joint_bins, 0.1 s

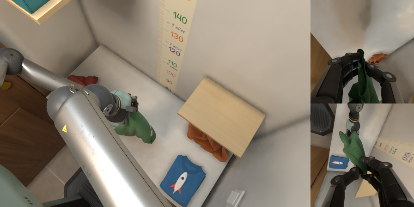R joints 132 24 -107 118 -73 15 157, 503 -76 544, 31 1 -95, 86 43 29, 0, tips 0 -4 142, 23 2 144, 0 12 148, -23 1 144. L joints 71 29 -119 92 -10 -8 -34, 518 -30 151, 23 -64 -74, 97 15 18, 1, tips 0 7 141, 23 -11 145, 0 -11 145, -23 -11 145. Torso joints 936. Base. Camera 386 -278 1176, 28 21 -94, 62 -78 1

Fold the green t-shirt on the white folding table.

128 128 128 128 128 128 128 0 128 128 128 128 128 128 128 128 128 128 128 128 128 128 128 128 128 128 128 0 128 128 128 128 128 128 128 128 128 128 128 128 128 128 128 128
